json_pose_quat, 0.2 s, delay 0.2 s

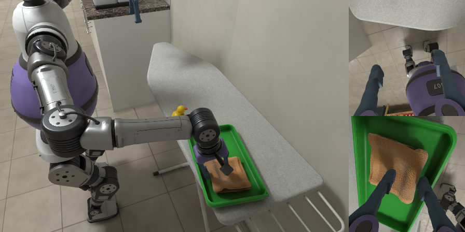R 455 -674 928, 26 -5 -96, -95 18 -27, 45. L 421 100 1132, 0 0 -100, 0 -100 0, 100. Camera 176 -1045 1563, 26 69 -68, 93 -36 0
{"right": {"position": [0.455, -0.674, 0.928], "rotation": [0.084, -0.631, 0.764, -0.105], "gripper": 0.045}, "left": {"position": [0.421, 0.100, 1.132], "rotation": [0.000, -1.000, 0.000, 0.000], "gripper": 0.100}}

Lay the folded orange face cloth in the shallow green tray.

{"right": {"position": [0.483, -0.655, 0.968], "rotation": [0.054, -0.631, 0.771, -0.067]}}
